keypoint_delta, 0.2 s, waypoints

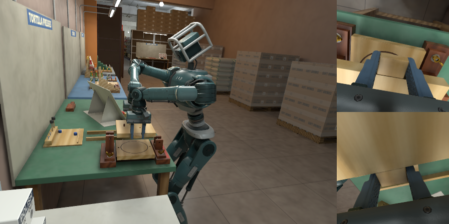R -172 421 1180, -6 97 25, -97 1 -25, 40. L -114 422 962, -2 100 1, -97 -2 -25, 40. Base. Camera 1387, 2 29 96, 100 -8 0

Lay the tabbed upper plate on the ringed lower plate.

R505538498489501495507500497 L504538496510500499492499498 B500500500
